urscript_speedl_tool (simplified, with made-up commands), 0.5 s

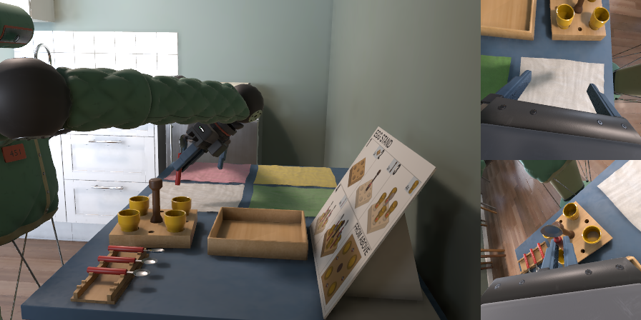R -136 249 1045, -70 71 2, 38 34 86, 11. L -110 300 1294, -14 82 -56, -97 0 25, 109. Base. Camera 419, 0 22 98, 100 -2 0

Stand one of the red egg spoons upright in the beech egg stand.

right: speedl(in_tool([0.068, 0.062, 0.080, -0.01, 0.00, -0.66]), a=5)
right: rq_move(239)
left: speedl(in_tool([0.000, 0.000, 0.000, 0.00, 0.00, 0.00]), a=5)
left: rq_move(2)
set_base([0.000, 0.000, 0.000])
